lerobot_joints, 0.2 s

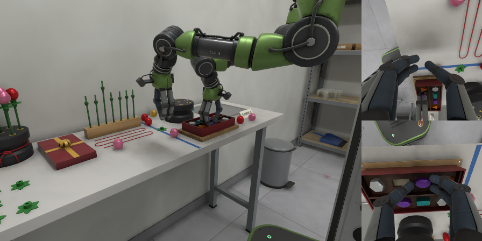R joints -42 14 68 -22 -113 -37, 409 28 52, 1 4 -100, 23 97 5, 31, tips 0 -24 145, 12 24 147, -12 24 147. L joints 7 -4 101 23 -67 141, 492 236 122, -4 2 -100, 88 -48 -4, 11, tips 0 15 145, 12 -13 146, -12 -14 147. Torso joints 777. Base. Camera 63 819 334, 50 -81 -31, -85 -52 -1
{"right_j1.pos": -41.9, "right_j2.pos": 13.6, "right_j3.pos": 68.4, "right_j4.pos": -21.9, "right_j5.pos": -112.6, "right_j6.pos": -37.5, "right_grip.pos": 25, "right_thumb_x.pos": 0.0, "right_thumb_y.pos": -24.4, "right_thumb_z.pos": 145.2, "right_index_x.pos": 11.5, "right_index_y.pos": 23.9, "right_index_z.pos": 146.8, "right_middle_x.pos": -11.5, "right_middle_y.pos": 23.9, "right_middle_z.pos": 146.6, "left_j1.pos": 7.1, "left_j2.pos": -3.5, "left_j3.pos": 100.8, "left_j4.pos": 23.0, "left_j5.pos": -67.0, "left_j6.pos": 140.9, "left_grip.pos": 9, "left_thumb_x.pos": 0.0, "left_thumb_y.pos": 14.7, "left_thumb_z.pos": 145.3, "left_index_x.pos": 11.5, "left_index_y.pos": -13.3, "left_index_z.pos": 146.1, "left_middle_x.pos": -11.5, "left_middle_y.pos": -14.1, "left_middle_z.pos": 146.9, "t1.pos": 777.0, "forward.pos": 0.0, "left.pos": 0.0, "turn_left.pos": 0.0}

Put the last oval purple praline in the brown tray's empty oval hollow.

{"right_j1.pos": -41.9, "right_j2.pos": 9.3, "right_j3.pos": 78.3, "right_j4.pos": -22.9, "right_j5.pos": -112.6, "right_j6.pos": -39.8, "right_grip.pos": 25, "right_thumb_x.pos": 0.0, "right_thumb_y.pos": -25.4, "right_thumb_z.pos": 145.2, "right_index_x.pos": 11.5, "right_index_y.pos": 23.5, "right_index_z.pos": 146.7, "right_middle_x.pos": -11.5, "right_middle_y.pos": 23.9, "right_middle_z.pos": 145.5, "left_j1.pos": 7.1, "left_j2.pos": -3.6, "left_j3.pos": 101.0, "left_j4.pos": 22.9, "left_j5.pos": -67.0, "left_j6.pos": 140.9, "left_grip.pos": 9, "left_thumb_x.pos": 0.0, "left_thumb_y.pos": 15.0, "left_thumb_z.pos": 145.4, "left_index_x.pos": 11.5, "left_index_y.pos": -12.9, "left_index_z.pos": 145.7, "left_middle_x.pos": -11.5, "left_middle_y.pos": -13.9, "left_middle_z.pos": 146.9, "t1.pos": 777.0, "forward.pos": 0.0, "left.pos": -0.1, "turn_left.pos": 0.0}
